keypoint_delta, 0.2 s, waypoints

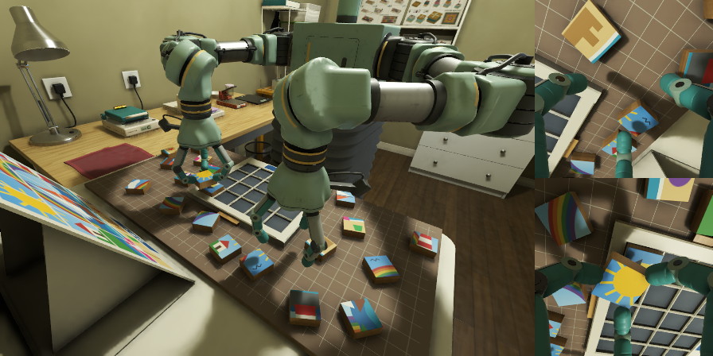R -135 301 493, 1 100 2, 77 -2 64, 46, tips 0 -30 136, 28 14 133, -28 14 133. L 55 305 307, -1 100 1, 44 2 -90, 80, tips 0 48 147, 41 -24 147, -42 -24 147. Base. Camera 377, 2 52 86, 100 -4 0

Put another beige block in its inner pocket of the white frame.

R656513411519501501480501499t500505498i487497494m513497494 L588513400477498496524500502t500500500i500501500m500500500 B499500500
